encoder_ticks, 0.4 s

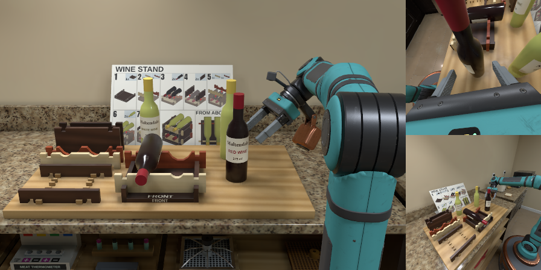R joints 18 -6 104 46 100 69, 562 6 1050, -6 76 -64, 100 7 0, 84. Camera -464 342 1450, 92 -17 -36, -19 -98 0
2249,1985,3236,2574,3190,2830,84

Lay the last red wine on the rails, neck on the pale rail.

2203,1974,3285,2582,3131,2833,84
